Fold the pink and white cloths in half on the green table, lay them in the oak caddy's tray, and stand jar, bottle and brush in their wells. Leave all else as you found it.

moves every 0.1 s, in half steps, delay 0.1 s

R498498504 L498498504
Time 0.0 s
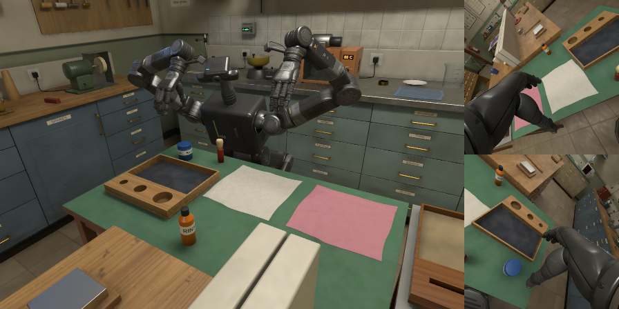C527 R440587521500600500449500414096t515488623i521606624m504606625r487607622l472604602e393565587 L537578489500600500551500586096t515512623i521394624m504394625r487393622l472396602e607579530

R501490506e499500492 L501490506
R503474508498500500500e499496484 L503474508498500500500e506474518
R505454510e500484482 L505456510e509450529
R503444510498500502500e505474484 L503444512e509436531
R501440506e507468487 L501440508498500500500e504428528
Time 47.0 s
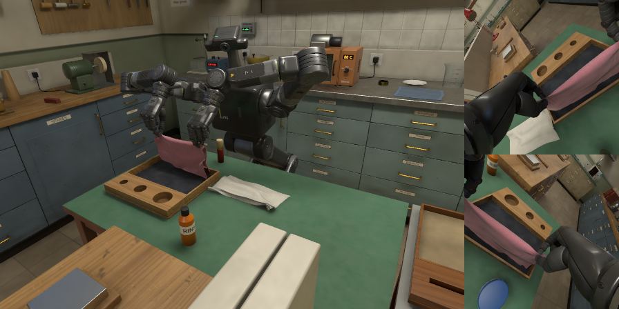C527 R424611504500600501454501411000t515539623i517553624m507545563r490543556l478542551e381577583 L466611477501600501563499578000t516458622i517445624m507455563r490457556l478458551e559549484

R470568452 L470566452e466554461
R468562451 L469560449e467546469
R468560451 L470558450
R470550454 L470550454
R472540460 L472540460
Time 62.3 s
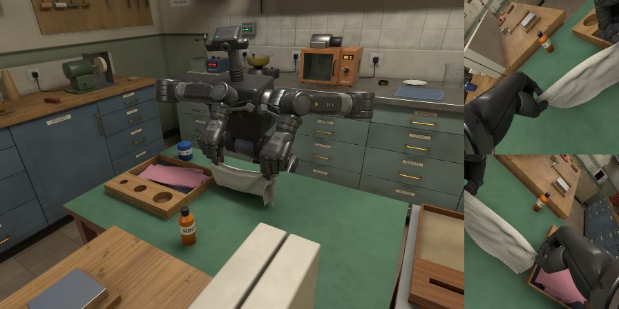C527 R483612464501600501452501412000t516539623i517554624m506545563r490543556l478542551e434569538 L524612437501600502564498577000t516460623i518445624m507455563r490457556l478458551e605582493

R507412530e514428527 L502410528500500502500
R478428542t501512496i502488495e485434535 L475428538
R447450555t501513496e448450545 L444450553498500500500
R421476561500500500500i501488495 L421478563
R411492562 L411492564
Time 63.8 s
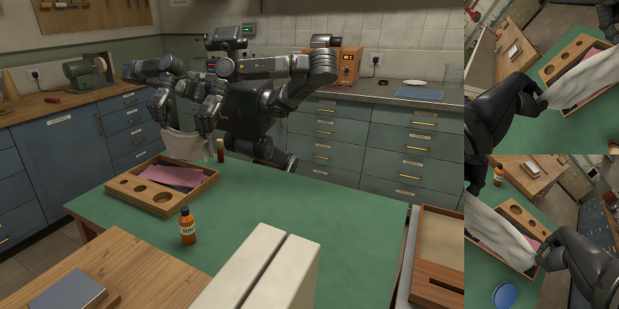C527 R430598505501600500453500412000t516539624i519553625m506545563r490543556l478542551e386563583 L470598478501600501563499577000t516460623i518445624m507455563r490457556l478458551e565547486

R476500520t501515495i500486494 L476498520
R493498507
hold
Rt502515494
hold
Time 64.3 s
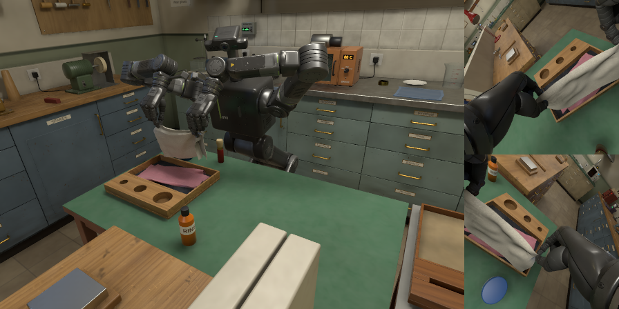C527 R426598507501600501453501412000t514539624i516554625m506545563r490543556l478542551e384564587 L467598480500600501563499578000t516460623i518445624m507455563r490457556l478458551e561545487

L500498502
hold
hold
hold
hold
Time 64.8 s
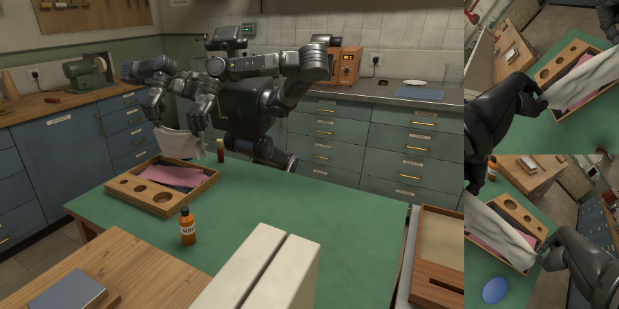C527 R426598507500600501453501412000t514539624i516553625m506545563r490543556l478542551e384564586 L467598480500600501563499577000t516460623i518445624m507455563r490457556l478458551e561545487

R502498502 L502498502
hold
R502498502
L502498500
hold
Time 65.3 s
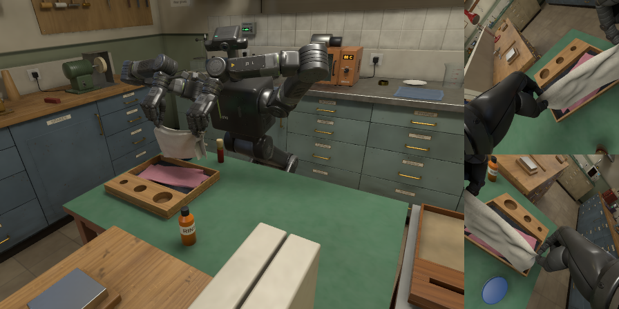C527 R426598507500600501453501412000t514539624i516553625m506545563r490543556l478542551e384564586 L467598480501600501563499577000t516460623i518445624m507455563r490457556l478458551e561545487

hold
hold
hold
hold
hold
hold
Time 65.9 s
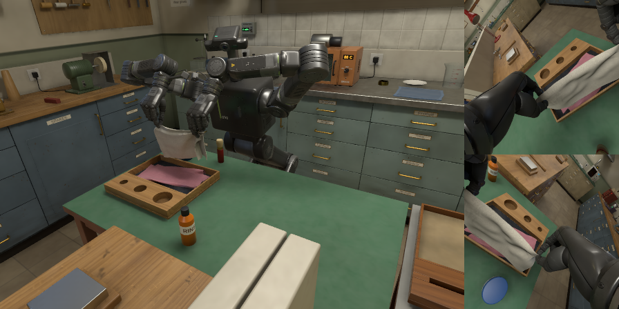C527 R426598507500600501453501412000t514539624i516553625m506545563r490543556l478542551e384564586 L467598480501600501563499577000t516460623i518445624m507455563r490457556l478458551e561545487

hold
R500524500500498500500 L500524502500498500500
R498550496 L498550498
R489570485 L491570487
R479572472 L482572474e471534472
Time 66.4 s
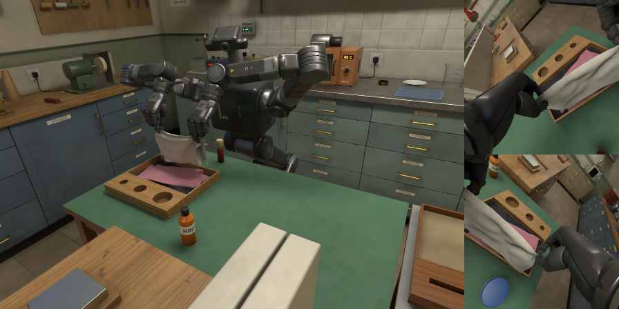C527 R425607506500600501454501411000t514539624i516553625m506545563r490543556l478542551e383568585 L466607479501600501562499578000t516460623i518445624m507455563r490457556l478458551e559547485

R472572460 L474570460e467550463
R470566452i503485494 L470566452e468556461
R467562449 L467562449e463548469
R467560449 L468560451
R470552454 L470552454
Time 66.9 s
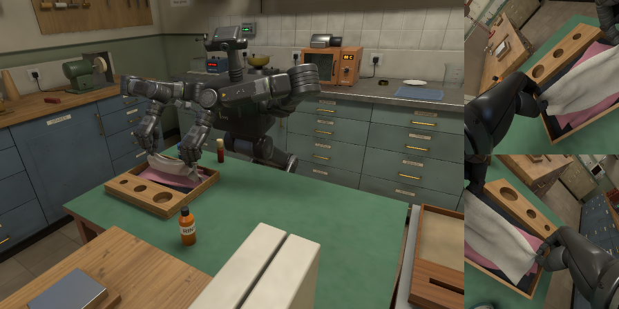C527 R417624494501600501454501411000t515539624i519553625m506545563r490543556l478542551e382578580 L458625467501600501562498578000t516460623i518445624m507455563r490457556l478458551e551559477

R472542458 L474540458
R477528464498500502500 L477528466
R479520472 L481520472e481528488
R488510483t501510497i500491496m500499503r500499502l500499501 L490510483t500492497i500508497m500500502r499501502l500501501e489526489
Rt500500499i498501499m500499506r500499504l501499503 L497502494t499501500i499499500m500500504r500501503l500501503
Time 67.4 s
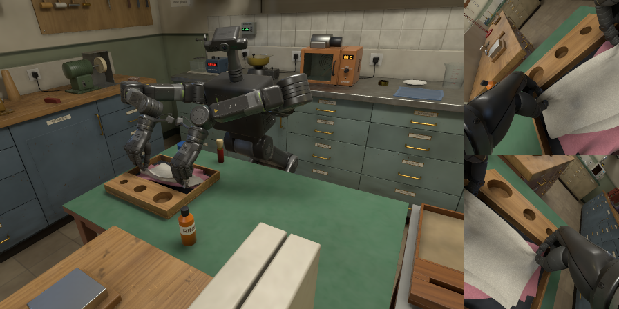C527 R411633485500600501454501411000t515539624i518553625m506545563r490543556l478541551e383583576 L453633458501600501562498578000t516460623i517445624m507455563r490457556l478458551e546565474

Rt500493500i497508500m500498508r500497507l501498507 Lt499508501i498493501m500502508r500503508l501502507
Rt500491501i497509501m500499508r500498508l500499505 Lt499509501i498492501m500501509r500501505l501501504
Ri498508501m500500505r500499505l500499503 Li499494501
Rt500497501r500500502l500500502 Lt500503501m500500502r500500502l500500502
Ri500501500m500501501r500500501 Lm500500501
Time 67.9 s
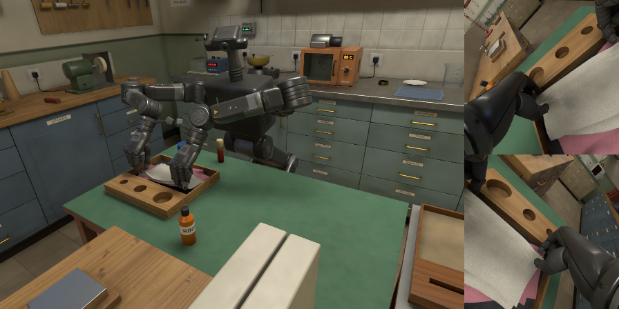C527 R411632485500600501454501411007t515531624i515562625m506543573r490540565l478539557e383583576 L453633458501600501562499578007t515469624i515437625m507457573r490459563l479460557e546565474

Rr500500501l500500502 Lr500500502
Lr500500502l500500501
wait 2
R504474504 L504472502
R509450509500502500500t500498500i500502500 L514448503
R525434530500508500500t500492500i500508500 L541432504500498500500
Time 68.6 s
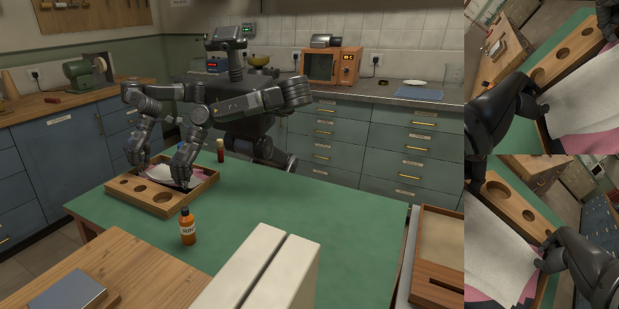C527 R412628485500600500454500411008t515531625i515563626m506544574r490540566l478539559e383581576 L454628458501600501562499578007t515469625i515437625m507457574r490459566l478460559e547563475

R541436551500514500500t500487500i500513500 L567432508
R554444565500520500500t500483500i499516500 L587436508498496500500
R559458573500522500500t500482500i499517500 L595444510e592498518
R563474579500522500500t500482500i500517500 L597450509500496500500e596510520
R563488581502522500500t500482500i500518500e512466499 L599452509500496500500e597514526
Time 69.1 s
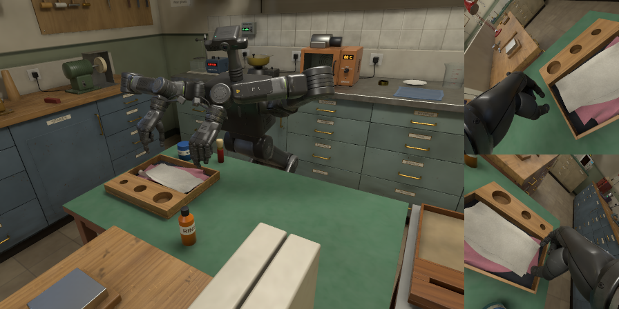C527 R425615501500600499440499420043t515507625i515586626m506544574r490540566l478539559e384572579 L475613460500600500560500580007t515469625i515437625m507457574r490459566l478460559e569560479

R563500581502522500500t500482499i500516499 L599454509500496498500e593516530
R561506579502522500500t500486498i500513498 L599456509500496498500e587522532
R559512573502520500500e522474482 L597456509e581532531
R552514564500516500500e529460483 L589460510500496498500
R541514553500514500500e527460488 L571466508
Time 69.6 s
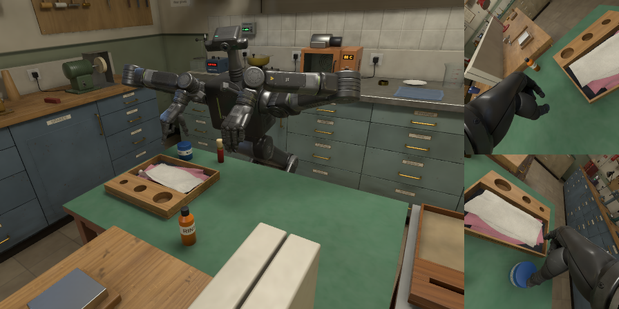C527 R440617520500600499427499432071t515488623i515604624m506544574r490540566l478539559e390563575 L500602462500600500557500582007t515469625i515437625m507457574r490459566l478460559e592567487

R530512542502512498500e523466492 L551474508
R514508523e518480494 L526486504
R503502510e508490499
R500498504500500500500e502498498
hold
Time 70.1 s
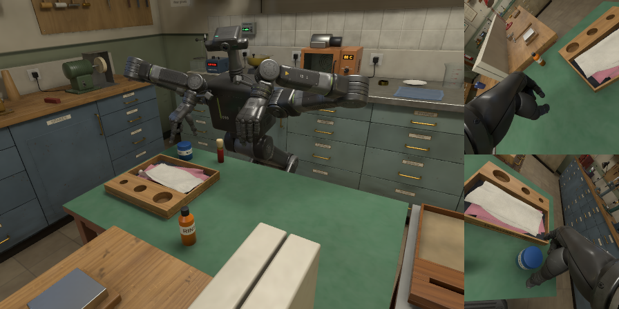C527 R444619525500600500423500436071t515488623i515604624m506544574r490540566l478539559e393558575 L507599462501600500557500582007t515469625i515437625m507457574r490459566l478460559e597570490

R500498502
L500498504
hold
hold
R498500502
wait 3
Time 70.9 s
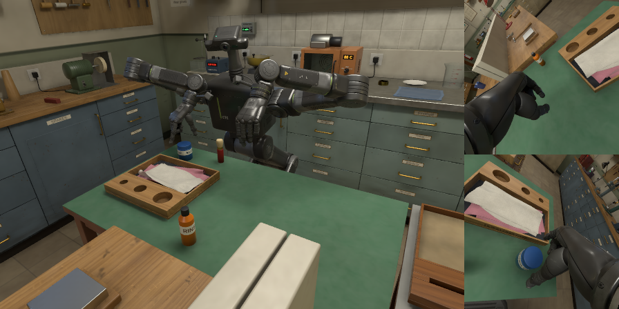C527 R444619525500600500423500436071t515488623i515604624m506544574r490540566l478539559e393559574 L507599462501600500557500582007t515469625i515437625m507457574r490459566l478460559e597570490

Ri501502499m500500501
Ri503502500m499500512
Ri506502500m498513534
Ri507503500m499543547
Ri506501500m501557537
Rm502548516
Rm501525501
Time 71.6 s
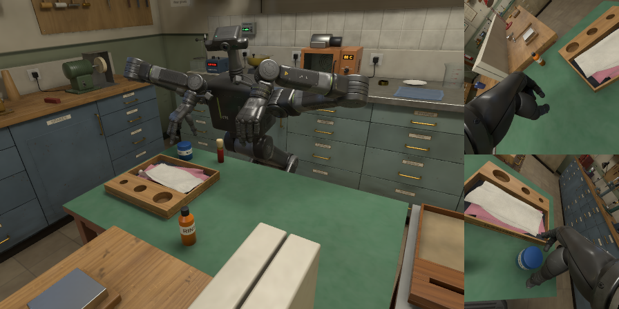C527 R444619525500600500423500436095t515488623i523605625m506590626r490540566l478539559e393559574 L507599462501600500557500582007t515469625i515437625m507457574r490459566l478460559e597570490

Rm500509499
hold
R500508504t500505501i500494501m500494500
R502526504t500511501i500489501m500489500
R502538502t500505502i500497501m500496500l501500500
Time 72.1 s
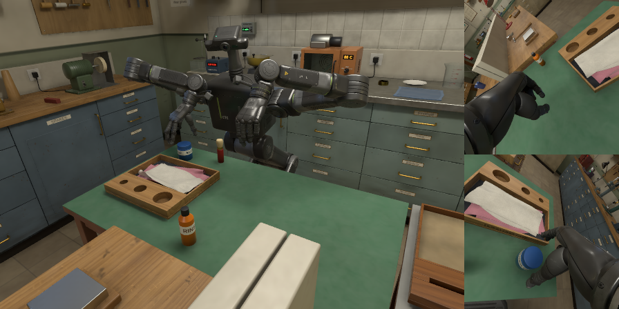C527 R444621525500600500423500436096t515491624i524602625m506602625r490540566l478539559e393560573 L507599462501600500557500582007t515469625i515437625m507457574r490459566l478460559e597570490

R502538502t500511502i500495501m500495500r500500498l501500499
R502528502t500504500i500497500r500500501l501500500
Rt500506501i500497500m500496500r500500499
Rt500510500i499496500m500494500r500501498l500500498
R500498504t500499499i500500499m500499500r500500501l500500501
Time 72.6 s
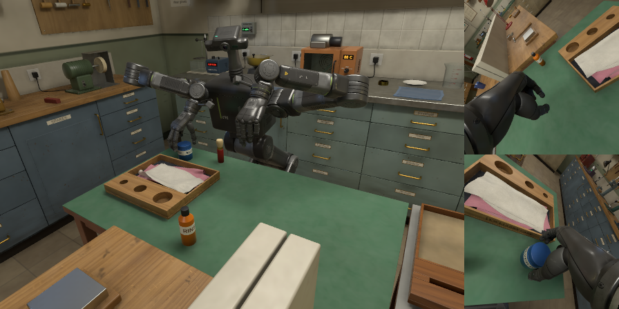C527 R445628525500600500423500436079t515501626i524595626m506594625r490540565l479539559e393563571 L507599462501600500557500582007t515469625i515437625m507457574r490459566l478460559e597570490

Rt500499500i500501500m500499500r500500501l500500501
Rt500493498i500502499m500498500
Rt500500499i500496500m500495500
Rt500500499i500497500
Rt500504500i500496500m500495500
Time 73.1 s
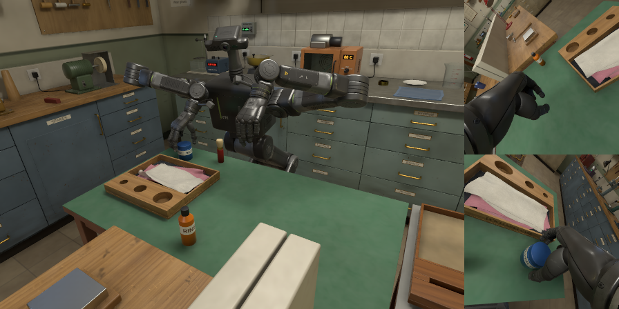C527 R445628525500600500423500436074t515502624i523592626m506589625r490540566l479539559e393563571 L507599462501600500557500582007t515469625i515437625m507457574r490459566l478460559e597570490

Rt500505500i500496500m500495500
Rm500495500
Rt500504500i500496500m500495500
Rt500504500i500496500m500495500
Rt500504500i500496500m501500500
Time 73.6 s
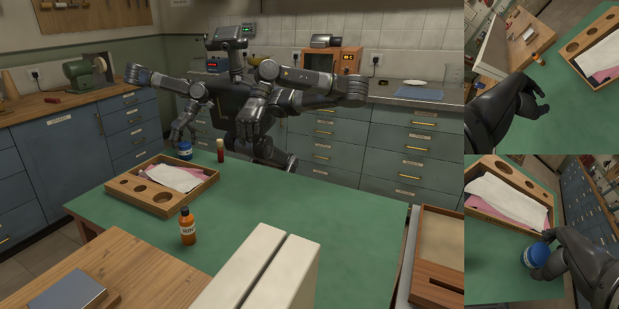C527 R445628525500600500423500436061t515508624i523586626m506583626r490540566l479539559e393563571 L507599462501600500557500582007t515469625i515437625m507457574r490459566l478460559e597570490

Rt500504500i500496500
Rt500504500i500496500m500502500
Rt500504500i500495500
Rt500504500i501500500
Rt500500499m500499500
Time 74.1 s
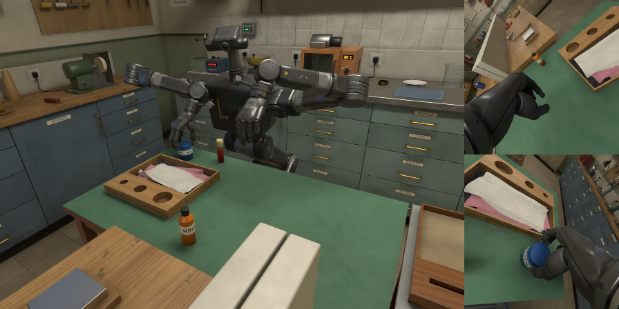C527 R445628525500600500423500436055t515513624i524582626m506584626r490540566l479539559e393563571 L507599462501600500557500582007t515469625i515437625m507457574r490459566l478460559e597570490

Rt500508499i500496499m500495499r500500499l500500499
Rt501515498i499492499m500492498r500500497l500500497
Rt501520497i499490499m500490498
Rr500500497l501500497
Rt501520497i499488499m500490498r500500497l501501498
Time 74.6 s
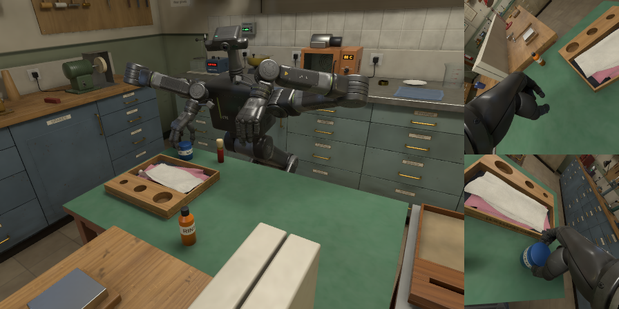C527 R445628525500600500423500436051t515515624i524581625m506581625r490540563l479539556e393563571 L507599462501600500557500582007t515469625i515437625m507457574r490459566l478460559e597570490

Rl501501498
Rr500500497l500500498
Rt502520497l500500498
R498494502r500501497l500500498
R496474500
R492450495500496500500l500501498
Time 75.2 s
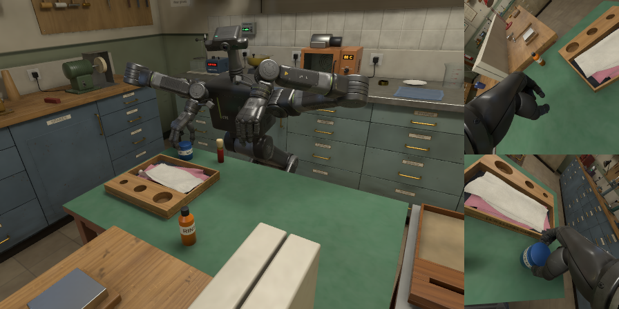C527 R445627525500600500423500436051t515515624i524581625m506581625r491541558l479540553e393562571 L507599462501600500557500582007t515469625i515437625m507457574r490459566l478460559e597570490

R474432482500490502500r499501498
R457430468500484500500
R435448451500482500500
R422472441500480500500r500502499l500501500e468522543
R416490435498480500500e471528535
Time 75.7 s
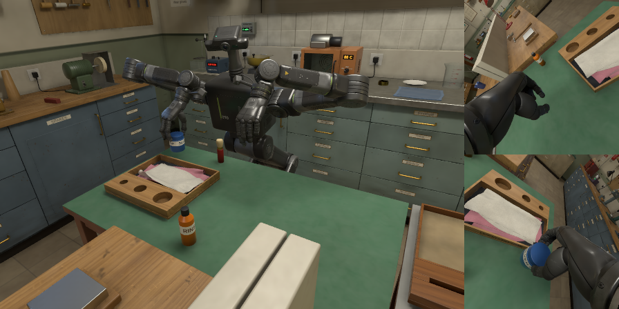C527 R434614516500600501431501428051t515515624i524581625m506581625r490542556l478541551e387562582 L507599462501600500557500582007t515469625i515437625m507457574r490459566l478460559e597570490

R416494435498478500500
R414494435498478502500
R416496437498480502500
R420496437498480500500
R424496440498482500500
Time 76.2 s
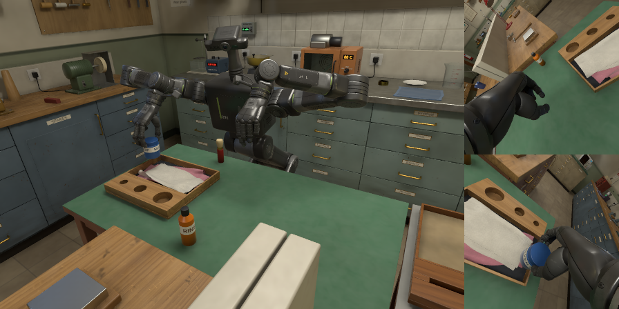C527 R413613499500600501445500416051t515515624i524581625m506581625r490543556l478542551e382570586 L507599462501600500557500582007t515469625i515437625m507457574r490459566l478460559e597570490

R440496455498486500500
R457496468498490500500
R478496484498494500500
hold
hold
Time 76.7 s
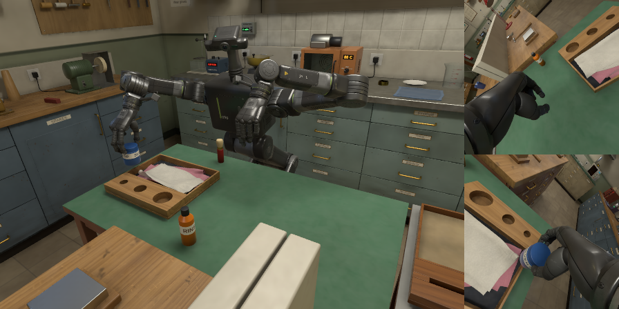C527 R401612490500600500454500411051t515515624i524581625m506581625r490543556l478542551e381573585 L507599462501600500557500582007t515469625i515437625m507457574r490459566l478460559e597570490

hold
hold
B500501500
B502507500
B506517500
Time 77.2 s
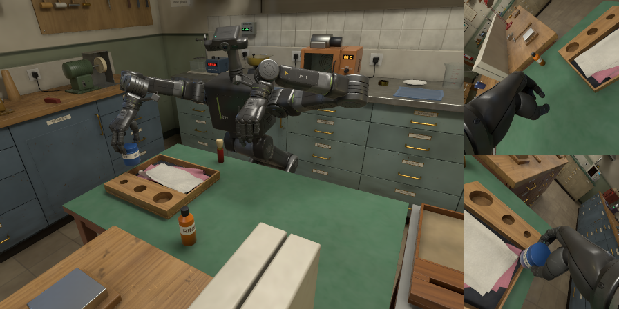C527 R401612490500600500453500411051t515515624i524581625m506581625r490543556l478542551e382573584 L507599462501600499557500582007t515469625i515437625m507457574r490459566l478460559e598570489

B510530500
B513542500
B516550500
B518556500
B519559500
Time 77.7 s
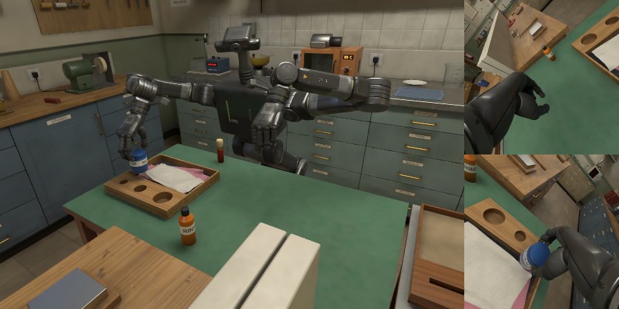C527 R416612470500600500454500411051t515515624i524581625m506581625r490543556l478542551e397573565 L522599442501600500557500582007t515469625i515437625m507457574r490459566l478460559e613570470

R498496504 B520560500
B519556500
B517551500
B514543500
B511534500
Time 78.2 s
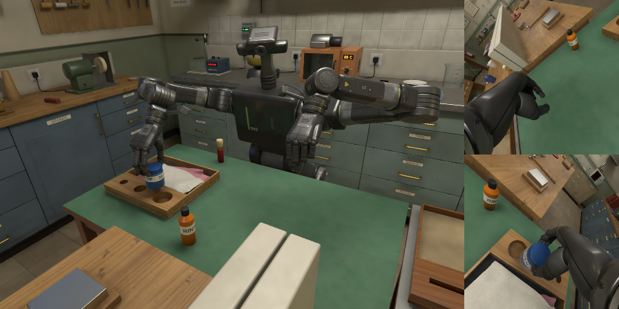C527 R435612445500600500453500411051t515515624i524581625m506581625r490543556l478542551e415573541 L541599418501600500557500582007t515469625i515437625m507457574r490459566l478460559e631570446

B507521500
B503509500
hold
hold
hold
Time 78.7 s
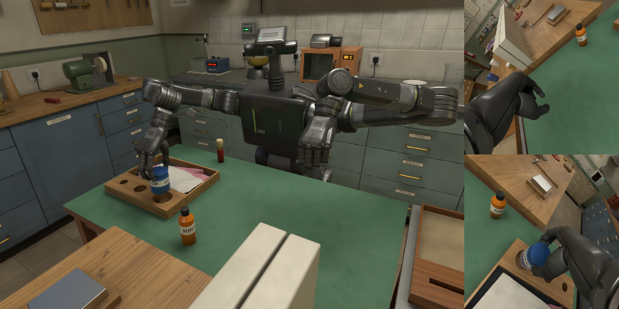C527 R438612442500600500453500412051t515515624i524581625m506581625r490543556l478542551e419573537 L544599414501600499557500582007t515469625i515437625m507457574r490459566l478460559e634569441

hold
hold
hold
hold
hold
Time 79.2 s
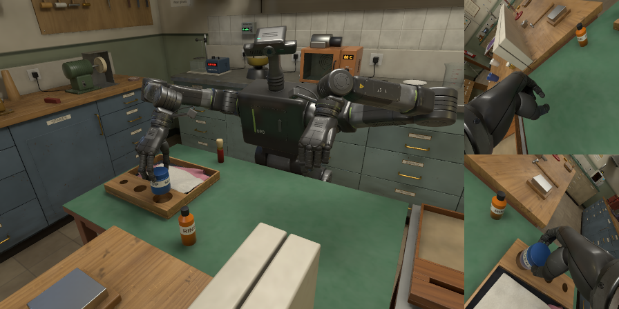C527 R439612441500600500454500411051t515515624i524581625m506581625r490543556l478542551e419573536 L545599413501600500557500582007t515469625i515437625m507457574r490459566l478460559e635570441

R502506502
R504516498
hold
R502502502
hold
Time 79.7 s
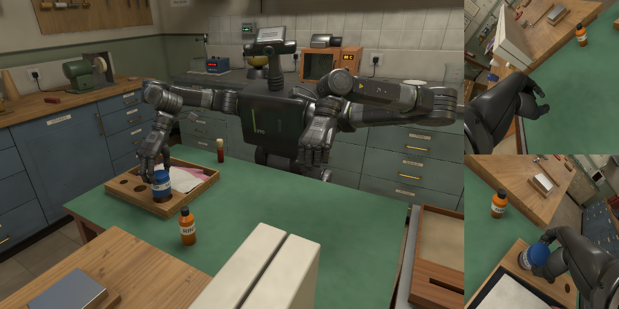C527 R439615440500600500453500411051t515515624i524581625m506581625r490543556l478542551e419574535 L544599414501600500557500582007t515469625i515437625m507457574r490459566l478460559e635570441

hold
hold
L500498502
hold
Rt501521496m500491499
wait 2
R496504502
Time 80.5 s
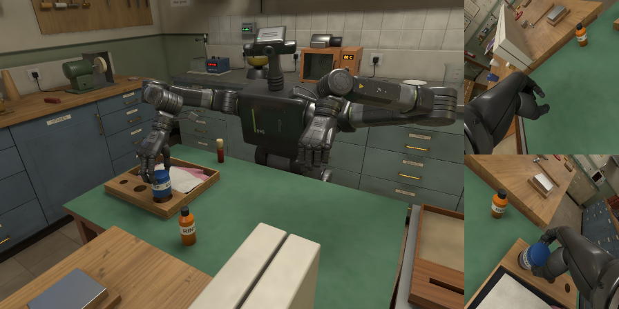C527 R439615441500600500453500411051t515515624i524581625m506581625r490543556l478542551e419574536 L544599414501600500557500582007t515469625i515437625m507457574r490459566l478460559e635570441

R494510503
R496516502
R498518502
R500522502
R500524502
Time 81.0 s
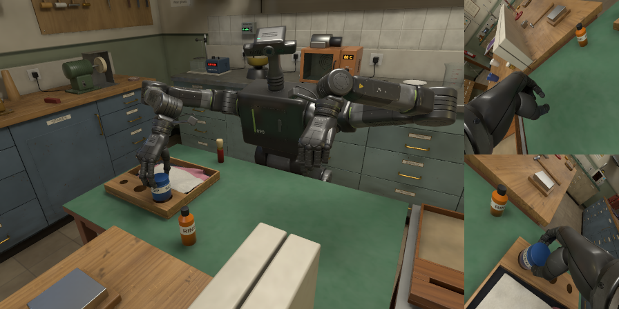C527 R438619441500600500453500412051t515515624i524581625m506581625r490543556l478542551e418576536 L544599414501600500557500582007t515469625i515437625m507457574r490459566l478460559e635570441

R500526502
R500522502
R500516502
R500512502
hold
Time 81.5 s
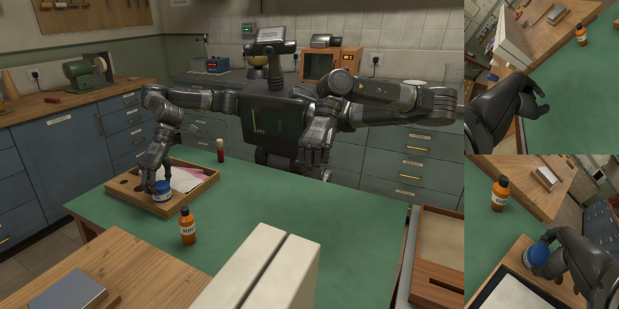C527 R438625440500600500453500412051t515515624i524581625m506581625r490543556l478542551e418579535 L544599414501600500557500582007t515469625i515437625m507457574r490459566l478460559e635570441

hold
hold
R500498504t501510499i499494500m500495500
Rt501500500i500499500m500499500
R500498502t500499500i500501500m500501500
Rt500499500i500502500m500502500
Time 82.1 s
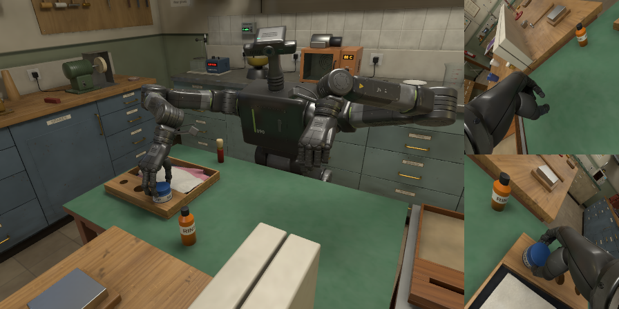C527 R439626441500600500453500411053t515513624i524581626m506581626r490543556l478542551e418579536 L545599414501600500557500582007t515469625i515437625m507457574r490459566l478460559e635570441

Rt499499500i500502500m500503500
Rt500498500i500503500m500503500
Rt500491500i500508500m500508500r500498504l501498502
Rt500492500i499506500m500505500l500499503
Ri499503500r500498507l501498505
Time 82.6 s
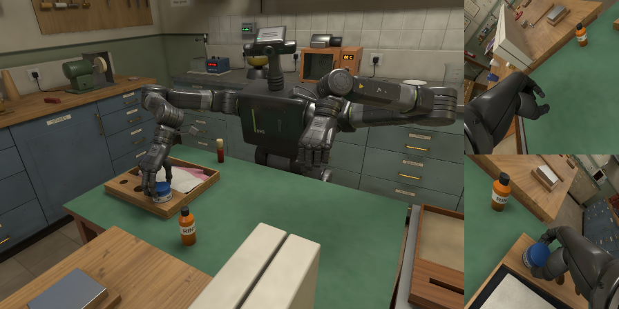C527 R438626440500600500453500412065t515508624i524588626m506588626r490542558l479541552e418579535 L544599414501600500557500582007t515469625i515437625m507457574r490459566l478460559e635570441

Rl500499504
hold
Rr500500502l500500502
Rr500500502
Rr500500502l500500502
Rr500500502
R500494502t500503500i500498500m500497500
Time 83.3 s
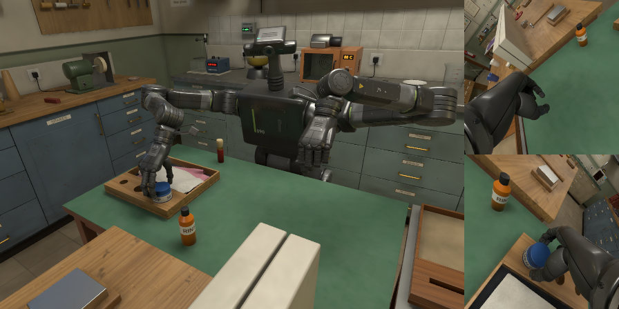C527 R439626440500600500453500411070t515504624i524589626m506589626r490541565l478540559e418579535 L544599414501600500557500582007t515469625i515437625m507457574r490459566l478460559e635570441

R500474502t500504500i500496500m500496500l501499501
R504450496500498500500t500501500i500501500m500500499
R519438470500494500500t500506500i500498500m500498499r500500499l501500500
R537442445500492500500t500502500m500499500r500499500
R546454432500490500500t500505500i500498500m500497500
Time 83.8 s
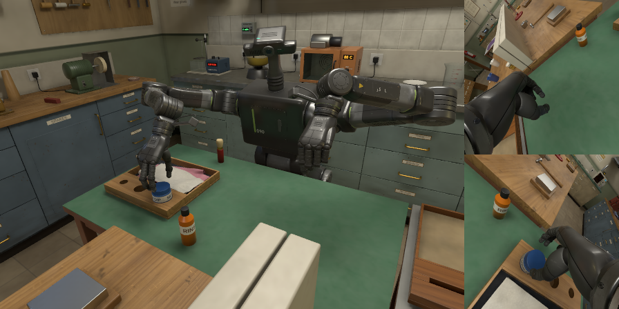C527 R442615435500600500456500410062t515509624i524586626m506586625r490540566l479539559e421574530 L544599414501600500557500582007t515469625i515437625m507457574r490459566l478460559e635570441

R548464429500488500500t500499500i500499500m500499500
R546476432498490500500
R544486434498490500500m500501500r500501500
R544492434498490500500
R544492432498490500500
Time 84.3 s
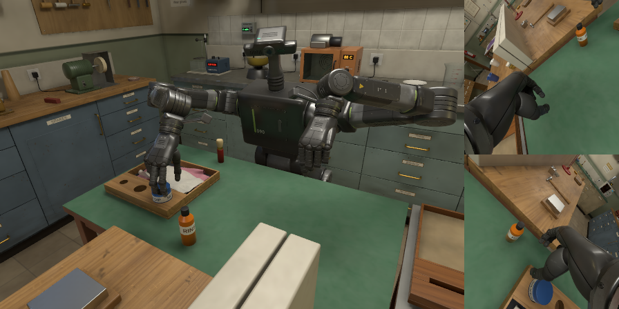C527 R454610416500600500465500406062t515509624i524586626m506585625r490540566l479539559e433572512 L545599414501600500557500582007t515469625i515437625m507457574r490459566l478460559e635570441

R542492434498492500500
R543492436500492498500
R536494449500492500500
R527496461498494500500
R514496481
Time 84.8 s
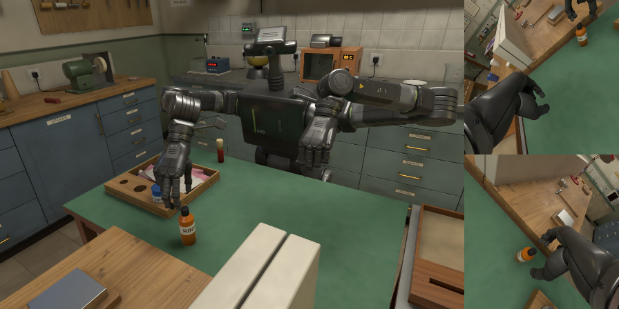C527 R464609401500600501472501404062t515509624i524586626m506585625r490540566l479539559e447573499 L545599413501600500557500582007t515469625i515437625m507457574r490459566l478460559e635570441

hold
hold
hold
hold
hold
hold
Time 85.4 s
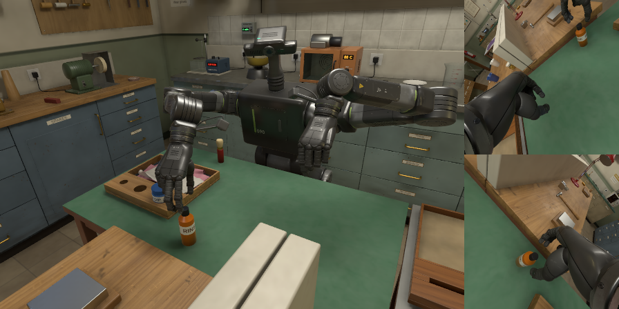C527 R465609400500600500472500404062t515509624i524586626m506585625r490540566l479539559e448574499 L545599414501600500557500582007t515469625i515437625m507457574r490459566l478460559e635570441

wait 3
R498496502
hold
hold
R500496504
hold
hold
R500520504
R500544504
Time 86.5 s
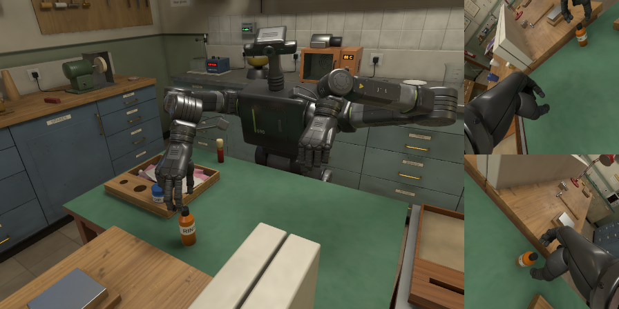C527 R464609400500600500472500404062t515509624i524586626m506585625r490540566l479539559e448574499 L545599414501600500557500582007t515469625i515437625m507457574r490459566l478460559e635570441

R498562502
R498564502
R500556502
R500542504500498502500
R500524504
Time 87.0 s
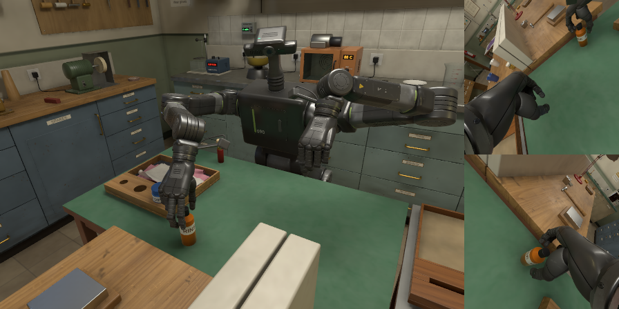C527 R465624400500600500472500404062t515509624i524586626m506585625r490540566l479539559e445581499 L544599413501600500557500582007t515469625i515437625m507457574r490459566l478460559e635570441

R500506504500500500500
hold
Rt500503500i500498500m500497500
Rt500505500i500496500m500495500
Rt500505500i500496500
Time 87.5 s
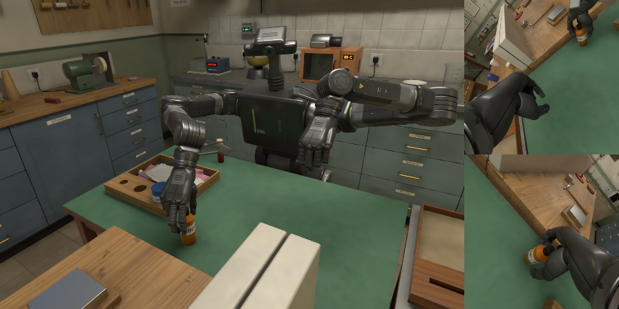C527 R465626400500600500472500404057t515511624i523584626m506583625r490540566l479539559e445581499 L545599414501600500557500582007t515469625i515437625m507457574r490459566l478460559e635570441

Rt500505500i500496500m500495500
Rt500504500i500495500m500495500
Rt500504500i500495500m500495500
Rt500504500i500495500m500495500
Rt500504500i500494500m500495500
